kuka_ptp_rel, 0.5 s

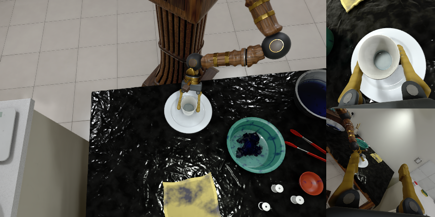R joints 145 80 24 146 40 -14 21, 335 -118 418, 32 94 -6, 89 -28 37, 100. L joints 44 61 95 118 5 77 105, 443 344 67, 63 33 -71, 47 -88 0, 71. Torso joints 447. Camera 773 509 958, -27 -27 -93, -61 79 -5

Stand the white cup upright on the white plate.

L: PTP_REL {A1 -0.70, A2 -0.80, A3 -0.55, A4 -1.67, A5 -1.10, A6 -0.95, A7 0.84}
L: GRIP(69.7)
